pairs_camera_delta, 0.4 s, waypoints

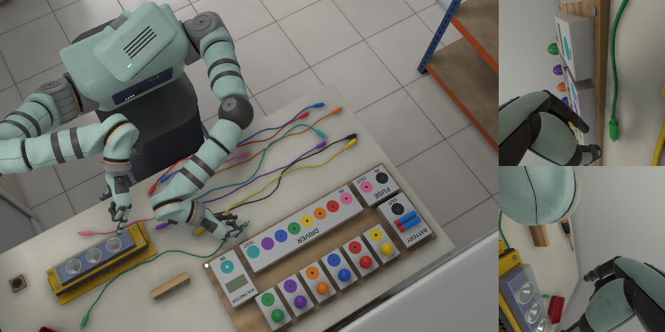R -327 114 1200, -52 63 57, 49 77 -40, 61, tips 13 -11 103, 13 89 104, 5 37 63. L -31 150 1343, 68 -15 72, -57 -73 38, 10, tips 13 -23 104, 13 -55 105, 5 -37 62. Base. Camera 2180, -1 -39 -92

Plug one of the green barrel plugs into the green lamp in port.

R: position x=+0 y=+0 z=+0 rotation rx=+0.0 ry=-0.1 rz=+0.0 grip=-1 thumb thumb_x=+0 thumb_y=+0 thumb_z=+0 index index_x=+0 index_y=+0 index_z=+0 middle middle_x=+0 middle_y=+0 middle_z=+0 | L: position x=+2 y=+9 z=+14 rotation rx=+0.1 ry=-2.3 rz=-5.6 grip=-1 thumb thumb_x=+0 thumb_y=+0 thumb_z=+0 index index_x=-1 index_y=+0 index_z=+0 middle middle_x=-1 middle_y=+0 middle_z=+0 | base forward=+0 left=+0 turn_left=+0.0
